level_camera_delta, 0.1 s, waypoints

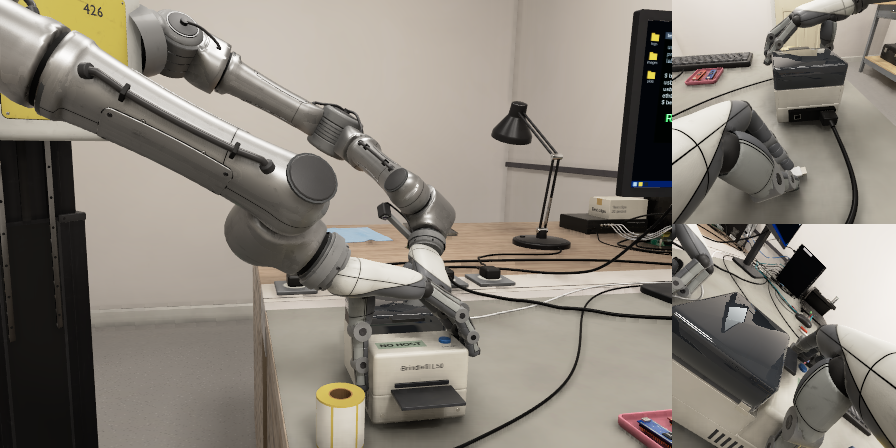R 90 249 570, 30 95 0, 93 -29 20, 104, tips 8 -12 132, 24 118 132, 5 113 134, -13 115 131. L 100 294 797, -49 85 -19, -37 0 93, 0, tips 16 -36 135, 18 -57 136, 7 -47 73, -11 -45 64. Camera 1063, 0 16 99, 100 -1 0

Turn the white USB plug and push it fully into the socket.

R500500499500500500493t512552502i499469506m501487501r500492502 L499500498499499500500t507453475i508540475m500500498r500499498
